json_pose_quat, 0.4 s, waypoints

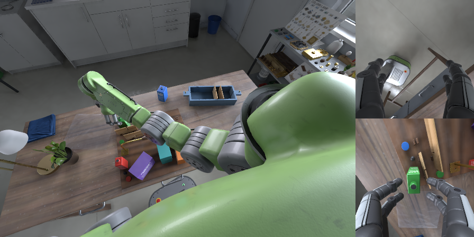R 575 63 134, 0 0 -100, -87 49 0, 51, tips 19 -33 147, 18 33 146, -18 33 146, -18 -34 147. L 63 598 124, 0 0 -100, 89 45 0, 126, tips 18 74 147, 18 -74 147, -18 -74 147, -18 74 147. Base. Head -30 60. Camera 90 -30 769, 43 -25 -87, -50 -87 0
{"right": {"position": [0.575, 0.063, 0.134], "rotation": [0.001, -0.507, 0.862, -0.002], "gripper": 0.051, "thumb": [0.019, -0.033, 0.147], "index": [0.018, 0.033, 0.146], "middle": [-0.018, 0.033, 0.146], "ring": [-0.018, -0.034, 0.147]}, "left": {"position": [0.063, 0.598, 0.124], "rotation": [0.000, 0.524, 0.851, 0.000], "gripper": 0.126, "thumb": [0.018, 0.074, 0.147], "index": [0.018, -0.074, 0.147], "middle": [-0.018, -0.074, 0.147], "ring": [-0.018, 0.074, 0.147]}, "base": [0.000, 0.000, 0.000], "head": [-0.523, 1.047]}

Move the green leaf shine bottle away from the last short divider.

{"right": {"position": [0.577, 0.060, 0.103], "rotation": [0.002, -0.509, 0.861, -0.001], "middle": [-0.018, 0.034, 0.146]}}
